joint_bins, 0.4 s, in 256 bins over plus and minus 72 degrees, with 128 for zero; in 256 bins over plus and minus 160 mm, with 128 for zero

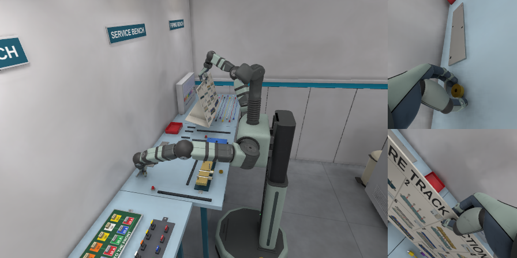R joints 165 21 -15 52 56 -82 -81, 419 -483 385, -25 0 -97, 97 0 -25, 0, tips 13 32 104, 18 42 105, 4 43 106, -10 42 102. L joints 108 19 29 53 -1 -42 -68, 667 176 13, 0 0 -100, -57 82 0, 36, tips 13 -16 104, 20 -64 105, 5 -64 105, -9 -34 56. Torso joints 670. Base. Camera 75 1046 842, 25 -84 -48, -97 -26 -6

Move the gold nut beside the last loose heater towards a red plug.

128 128 128 128 128 128 128 0 128 128 128 128 128 128 128 128 128 128 128 128 128 128 128 128 128 128 128 90 128 125 128 128 132 128 128 131 128 128 128 128 128 128 128 128
